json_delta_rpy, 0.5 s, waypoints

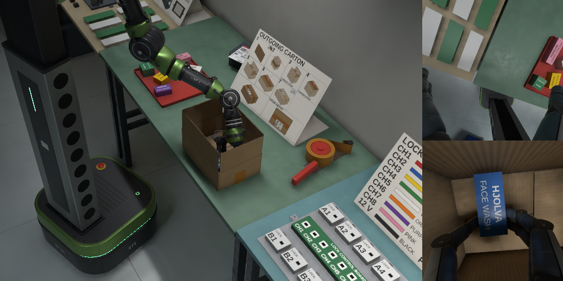R 174 -653 50, -20 7 -98, 31 95 0, 39, tips 0 -28 145, 12 28 147, -12 28 146. L 442 242 198, 21 -13 -97, 1 -99 14, 126, tips 0 103 127, 12 -102 129, -12 -103 129. Base. Camera -947 -1543 1513, 55 47 -69, 66 -75 1

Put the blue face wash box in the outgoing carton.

{"right": {"position": {"x": -0.3, "y": 0.9, "z": -6.4}, "rotation": {"roll": -0.1, "pitch": -0.2, "yaw": -0.8}, "grip": 0.20, "thumb": {"thumb_x": 0.0, "thumb_y": 18.7, "thumb_z": -5.9}, "index": {"index_x": 0.0, "index_y": -15.9, "index_z": -3.9}, "middle": {"middle_x": 0.0, "middle_y": -15.5, "middle_z": -3.9}}, "left": {"position": {"x": -0.1, "y": 0.9, "z": -0.7}, "rotation": {"roll": 0.2, "pitch": -0.4, "yaw": 0.0}, "thumb": {"thumb_x": 0.0, "thumb_y": 0.1, "thumb_z": 0.1}, "index": {"index_x": 0.0, "index_y": -0.3, "index_z": -0.3}, "middle": {"middle_x": 0.0, "middle_y": -0.3, "middle_z": 0.2}}, "base": {"forward": -0.1, "left": -0.4, "turn_left": 0.0}}
